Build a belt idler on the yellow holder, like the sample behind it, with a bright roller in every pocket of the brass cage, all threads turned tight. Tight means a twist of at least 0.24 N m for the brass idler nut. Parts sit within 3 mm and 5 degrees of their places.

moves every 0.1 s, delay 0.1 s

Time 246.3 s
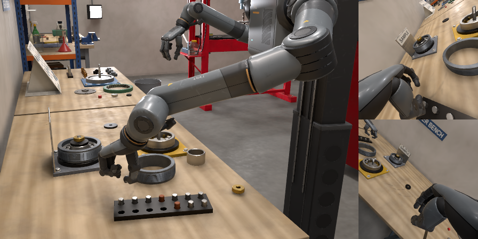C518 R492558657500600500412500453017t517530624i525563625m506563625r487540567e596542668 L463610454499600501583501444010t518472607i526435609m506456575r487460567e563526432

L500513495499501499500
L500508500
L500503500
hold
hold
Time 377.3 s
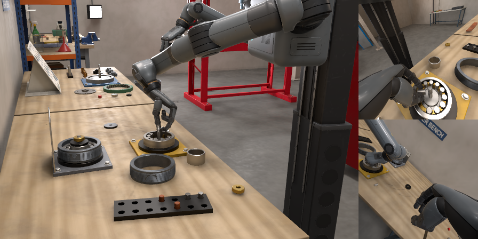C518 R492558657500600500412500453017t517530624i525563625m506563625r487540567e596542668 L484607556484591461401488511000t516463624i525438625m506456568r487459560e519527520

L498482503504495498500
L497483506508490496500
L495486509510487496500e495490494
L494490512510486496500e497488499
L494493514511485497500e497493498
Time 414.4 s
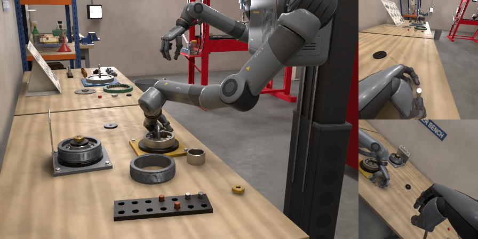C518 R492558657500600500412500453017t517530624i525563625m506563625r487540567e596542668 L487625591554579529565482426017t517477608i526431609m506456574r487461570e542563503

L500485500500501500500t500498500i500502500r500499497
L501481500499503502500i500503499r500499496
L501482500498507504500t501496499i500504498m500500497
L501488501497511507500t500500499i500501500m500500501
L500493502496514509500t500498500i500502500m500500499r500500498
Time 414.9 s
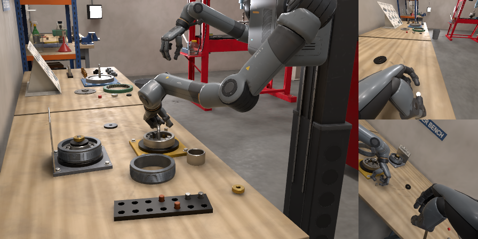C518 R492558657500600500412500453017t517530624i525563625m506563625r487540567e596542668 L487618591553581525562483423013t517475607i526434608m506456574r487460567e541562501

L501496502496515510500t500501501i500499501m500500502r500501500
L501496502497515511500r500500501
L501496501497515511500r500500501
L501496501498515511500
L501496501499515511500
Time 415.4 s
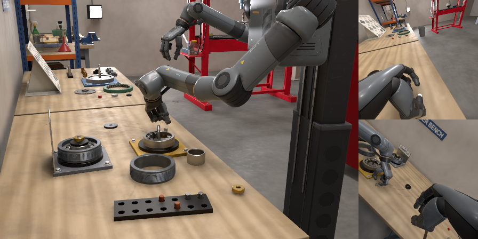C518 R492558657500600500412500453017t517530624i525563625m506563625r487540567e596542668 L487615591541591507542488410013t518475608i526433609m506456575r487460567e537558502

L501496500499515511500
L501497500500515512500
L501497500501515512500
L500497499502515511500
L500498499502515511500
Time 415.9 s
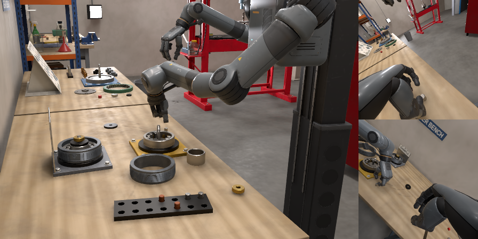C518 R492558657500600500412500453017t517530624i525563625m506563625r487540567e596542668 L486614591520598497518493402013t518475608i526433609m506456575r487460567e535557501

L499500499503514511500
L499501499504513510500
L500505499503511508500
L500508500502506504500
L500506499501502502500
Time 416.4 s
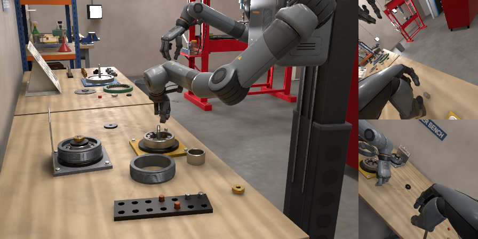C518 R492558657500600500412500453017t517530624i525563625m506563625r487540567e596542668 L485614591502600499495499400013t518475608i526433609m506456575r487460567e534556498

hold
L500500500500500500500
hold
hold
L501503502
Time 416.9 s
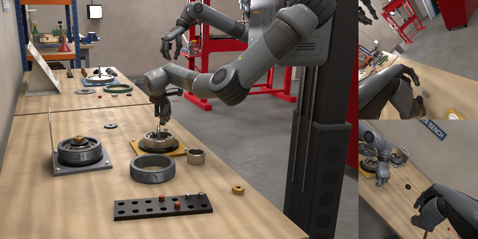C518 R492558657500600500412500453017t517530624i525563625m506563625r487540567e596542668 L485616591500600500491500400013t518475608i526433609m506456575r487460567e535557498

L501507504
L501509503
L500509501
L500508500
L500508500
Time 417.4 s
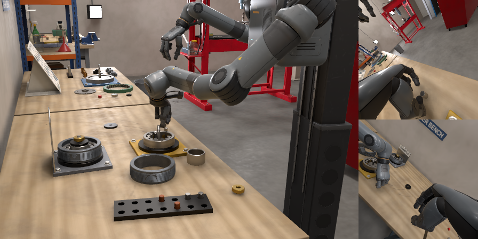C518 R492558657500600500412500453017t517530624i525563625m506563625r487540567e596542668 L485619592500600500491500400013t518475608i526433609m506456575r487460567e535557500

L501506500
L501505500
hold
hold
Lt500497500i500503500
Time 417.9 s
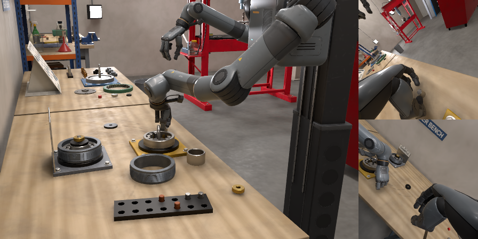C518 R492558657500600500412500453017t517530624i525563625m506563625r487540567e596542668 L486622592500600500491500400013t518475608i526433609m506456575r487460567e536557501

Lt500495500i500505500
hold
Li500505500
Lt500498500i500505500
Li500505500
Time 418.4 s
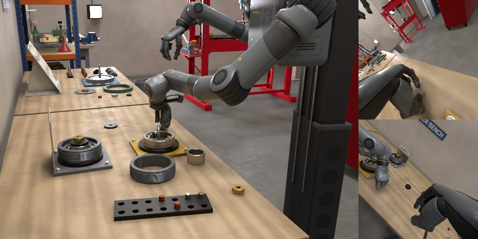C518 R492558657500600500412500453017t517530624i525563625m506563625r487540567e596542668 L486622592500600500491500400005t518470608i525439609m506456575r487460567e536557501

Lt500498500i500505500
Lt500497500i500505500
Lt500500499i500501499
Lt500498498i500502498m500500498r500500498
Lm500500497r500500497
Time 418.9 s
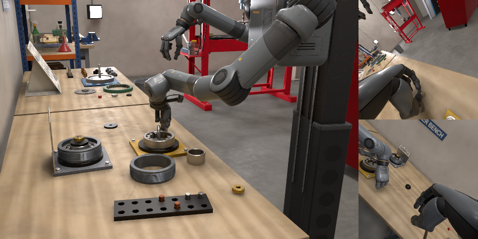C518 R492558657500600500412500453017t517530624i525563625m506563625r487540567e596542668 L486622592500600500491500400002t517469608i525444610m506456575r487460567e536557501

Lt500496499i500503499m500500497r500500497
Lm500500497r500500497
Lm500500497r500500497
Lm500500497r500500497
hold
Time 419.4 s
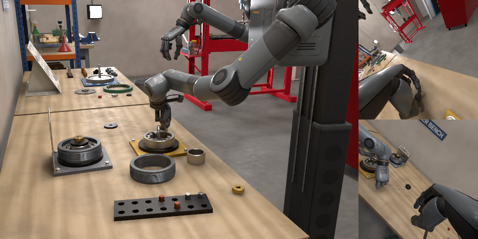C518 R492558657500600500412500453017t517530624i525563625m506563625r487540567e596542668 L486622592500600500491500400001t517468608i525444609m506456570r487460562e536557501

L499498500m500500497r500499498
L500495500
L500492500
L500490499
L500490500
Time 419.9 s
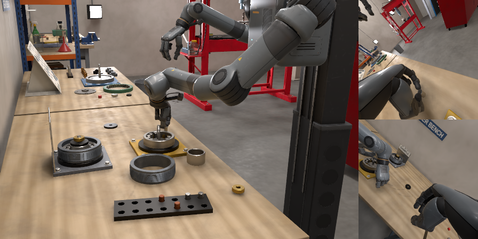C518 R492558657500600500412500453017t517530624i525563625m506563625r487540567e596542668 L485620592500600500491500400001t517468608i525444609m506456567r487459560e535557501

L500491500
hold
L500498500
hold
hold
L500492500
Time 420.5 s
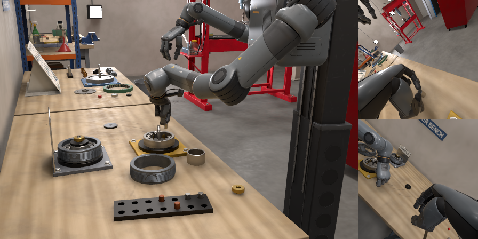C518 R492558657500600500412500453017t517530624i525563625m506563625r487540567e596542668 L485617592500600500491500400001t517468608i525444609m506456567r487459560e535557500

L500483499500501500500
L500478497500507500500
L501477495500514500500
L500477491500518500500
L499480487500519500500
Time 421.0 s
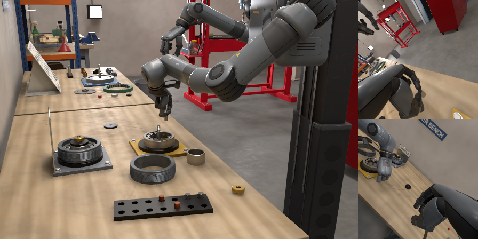C518 R492558657500600500412500453017t517530624i525563625m506563625r487540567e596542668 L486607591499600501478500403001t517468608i525444609m506456567r487459560e532554498

L499484483500519499500
L498487480500519499500
L498490478500519500500
L499493476499519500500
L498495476499519500500
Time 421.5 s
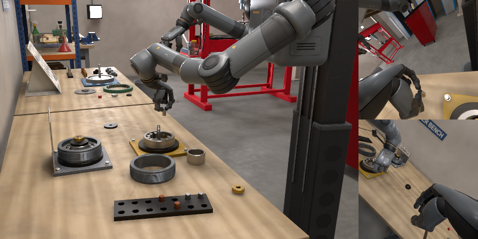C518 R492558657500600500412500453017t517530624i525563625m506563625r487540567e596542668 L485600581499600501446500416001t517468608i525444609m506456567r487459560e527548496

L498497476500519499500
L498500476500519499500
L498502475499519500500
L499504476499519500500
L499506477500519500500e494491499
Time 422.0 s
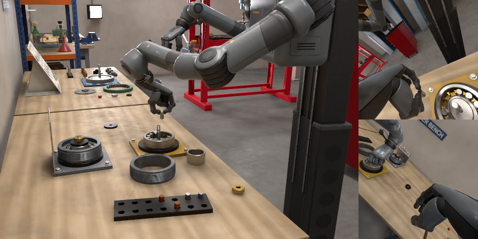C518 R492558657500600500412500453017t517530624i525563625m506563625r487540567e596542668 L484599568500600501420500440001t517468608i525444609m506456567r487459560e524543494

L499510479500519500500t502497499e492488501
L499512482499517500500e492488503
L499514489499512500500e496493506
L499514496
L500509499500502500500
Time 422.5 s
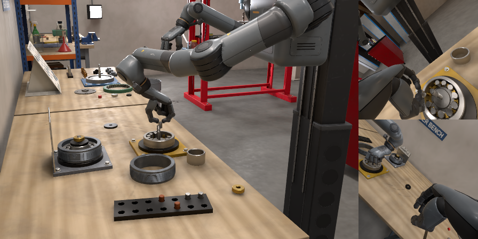C518 R492558657500600500412500453017t517530624i525563625m506563625r487540567e596542668 L483605559500600501406500465001t518468608i525444609m506456567r487459560e521539495

hold
hold
hold
L500501499504500499500
L501503498507500499500
L501505498507499499500
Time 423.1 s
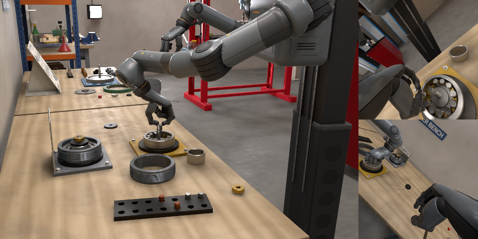C518 R492558657500600500412500453017t517530624i525563625m506563625r487540567e596542668 L483607559501600503406501467001t518468608i525444609m506456567r487459560e521539496

L500505499506500499500
L500505500504500499500
L501505503
L501504504
L500503502
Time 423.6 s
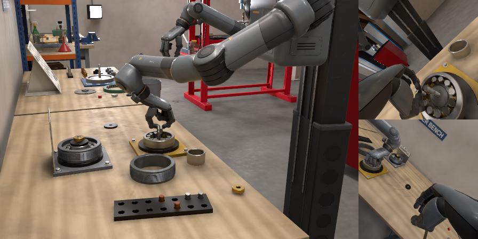C518 R492558657500600500412500453017t517530624i525563625m506563625r487540567e596542668 L484610559502599512406506466001t518468608i525444609m506456567r487459560e523542494

L500502501
L500503500
L500503500
L500503500497500501500
L500503500495500501500
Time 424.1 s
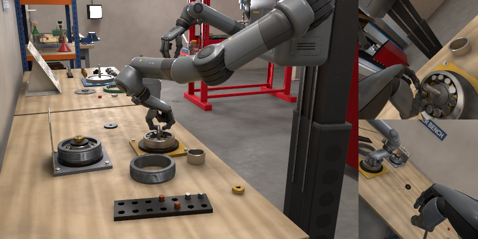C518 R492558657500600500412500453017t517530624i525563625m506563625r487540567e596542668 L484611560502599512406506466001t518468608i525444609m506456567r487459560e523542496

L500504501494500501500
L501503501494500501500
hold
L500501500
hold
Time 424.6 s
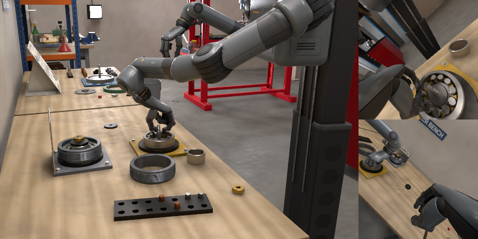C518 R492558657500600500412500453017t517530624i525563625m506563625r487540567e596542668 L484613560500600503406501466001t518468608i525444609m506456567r487459560e522541499

hold
Lt500498499i500502499
Lt500499500i500501500
Lt500501500i500499500
Lt500502500i500498500
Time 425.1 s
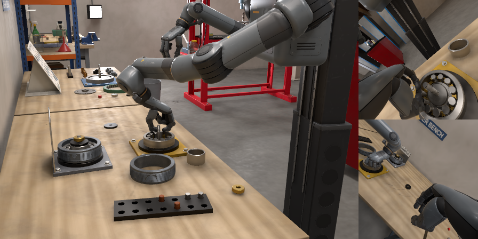C518 R492558657500600500412500453017t517530624i525563625m506563625r487540567e596542668 L484613560500600503406501466001t518468608i525444609m506456567r487459560e522541499

Lt500503500i500497500
Li501494500m500500503r500501503
Lt500501500m500500506r500501505
Lt499499500m500500506r500501505
Li500499500m500500505r500500504
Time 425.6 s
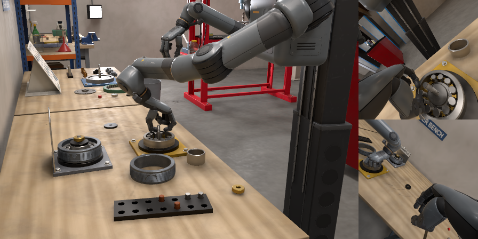C518 R492558657500600500412500453017t517530624i525563625m506563625r487540567e596542668 L484613560500600503406501466007t518471608i525439609m506456570r487460562e522541499

Lt500499500
hold
Lr500500501
hold
L500497500t500502500i500498500
L500490499
L501481496
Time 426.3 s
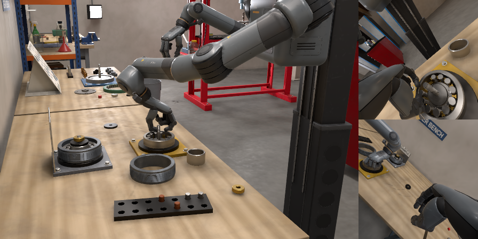C518 R492558657500600500412500453017t517530624i525563625m506563625r487540567e596542668 L484613560500600503406501466007t517470608i525437609m506456574r487460567e522541499

L504473489500501500500
L507469479500503500500
L511471467500503499500e502493460
L513475457500503499500
L515481452499504499500
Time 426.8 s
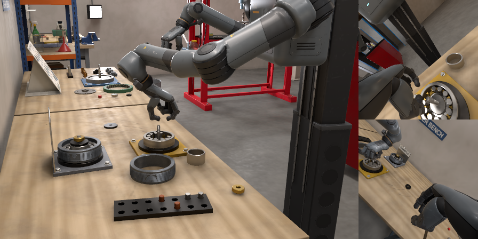C518 R492558657500600500412500453017t517530624i525563625m506563625r487540567e596542668 L486601554500600503405501469009t517471608i526436609m506456574r487460567e522539485

L516485450499504499500e512487453
L516489449499503499500e514482453
L516492448500503499500e518485457
L517496448500504499500
L516498449500504499500
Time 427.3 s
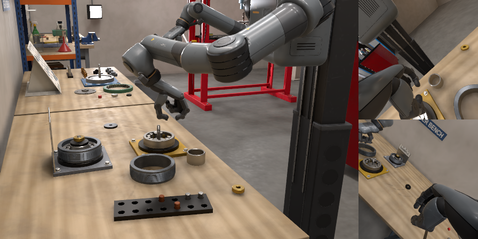C518 R492558657500600500412500453017t517530624i525563625m506563625r487540567e596542668 L494591525500600502403500475009t517471608i526436609m506456574r487460567e530532460

L516500448499503499500
L516502448499503499500e524480468
L516505448499504500500e523476471
L515507449499504500500e525481475
L516510450500503500500
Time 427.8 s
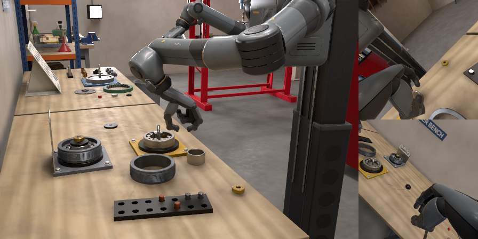C518 R492558657500600500412500453017t517530624i525563625m506563625r487540567e596542668 L503592497500600502402500482009t517471608i526436609m506456574r487460567e543524442

L516514451500503499500
L515517451499503499500
L514522454499503500500
L513527459499503500500
L510530468499503500500
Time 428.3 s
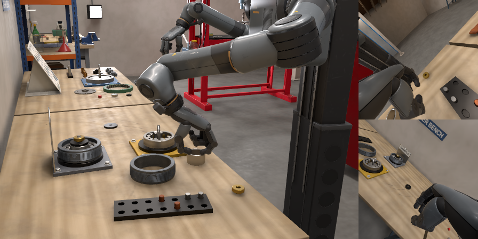C518 R492558657500600500412500453017t517530624i525563625m506563625r487540567e596542668 L512600471500600501401500487009t517471608i526436609m506456574r487460567e557520433

L506528479499503500500
L503524489
L501519495500501501500
L501514498
L501507500
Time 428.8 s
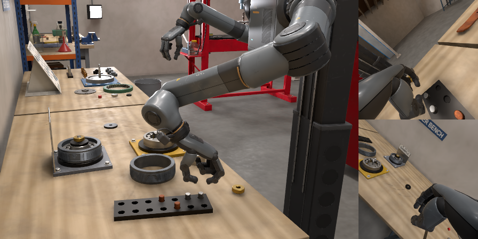C518 R492558657500600500412500453017t517530624i525563625m506563625r487540567e596542668 L515613460500600501400500492009t517471608i526436609m506456574r487460567e560524433

hold
hold
L499504501
L499509501
L500512500
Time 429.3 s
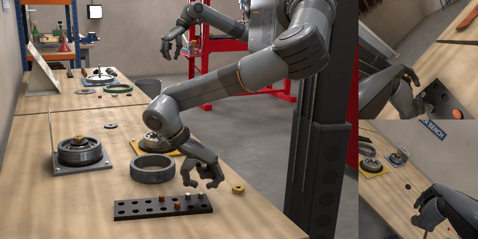C518 R492558657500600500412500453017t517530624i525563625m506563625r487540567e596542668 L515616460500600501400500492009t517471608i526436609m506456574r487460567e560525433

L500511500
L500508500e496501502
L500504500
L500502500
hold
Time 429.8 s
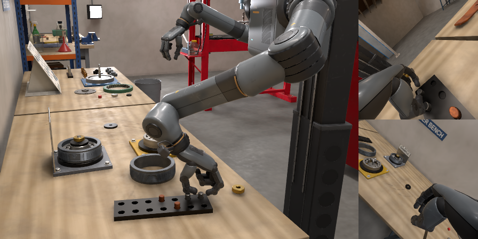C518 R492558657500600500412500453017t517530624i525563625m506563625r487540567e596542668 L515621460500600501400500492009t517471608i526436609m506456574r487460567e558527435

Lt500494500i500505500
hold
Li500505500
Lt500502500i499505500
Li500501500
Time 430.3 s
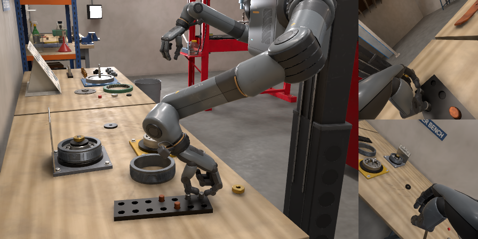C518 R492558657500600500412500453017t517530624i525563625m506563625r487540567e596542668 L515621460500600501400500492002t517467608i525441609m506456574r487460567e558527435

Lt501500498i500502498m500500499r500500499
Lt501498498m500500497r500500497
Lt501497499i500503499
Lt500498500m500500497r500500497
Lm500500497
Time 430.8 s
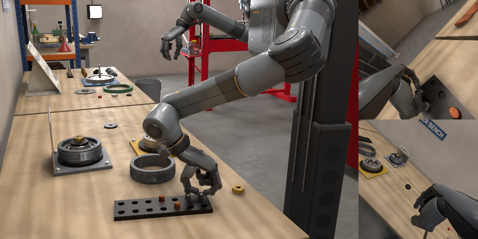C518 R492558657500600500412500453017t517530624i525563625m506563625r487540567e596542668 L515621460500600501400500492002t518468607i525443608m506456572r487460564e558527435

Lr500499498
L500500500t500498499
Lt500497499
Lt500499500i500501500
Lt500501500i500501500r500501501
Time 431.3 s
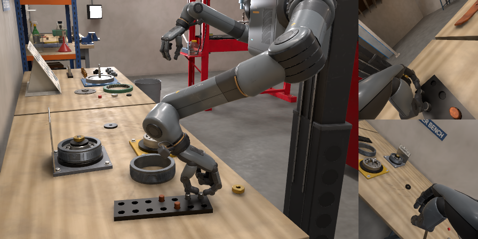C518 R492558657500600500412500453017t517530624i525563625m506563625r487540567e596542668 L515621460500600501400500492001t517468607i525443609m506456569r487459562e558527434

Li500499500
Lt500502500i500498500
Lt500502500i500497500
hold
Li500497500m500500501r500500501
Lt500499500m500500503r500500502
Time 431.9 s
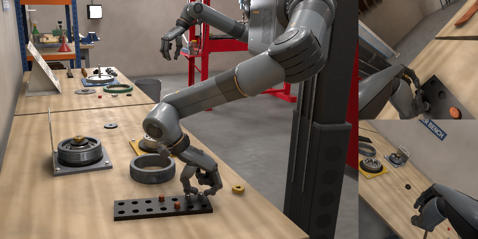C518 R492558657500600500412500453017t517530624i525563625m506563625r487540567e596542668 L515621460500600501400500492005t517470607i525441609m506456569r487460563e558527434

L500499500m500500504r500500503
L500498500m500500504
Lt500495500i499505500m500500503r500500502
hold
hold
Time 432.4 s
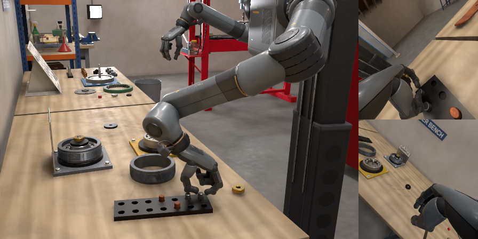C518 R492558657500600500412500453017t517530624i525563625m506563625r487540567e596542668 L515620460500600501400500492002t517467607i525441609m506456574r487460566e558527434

Lt501501500i500501500
Lt501499499i500502499m500500499r500500499
Lm500500497r500500497
Lt501497499i500503499
Lm500500497r500500497
